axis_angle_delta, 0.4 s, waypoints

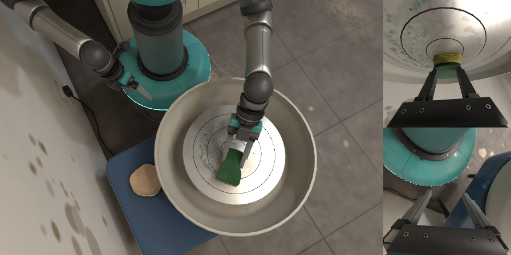R 187 -14 39, -8 34 -94, 26 92 31, 80. L 337 333 115, 65 0 -76, 0 100 1, 41. Camera 525 263 903, -30 -8 -95, -29 96 1

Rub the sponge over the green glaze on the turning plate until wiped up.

left position: -1.8 0.0 -0.2; rotation: -0.75 0.66 0.01 0.5; gripper: 3.8
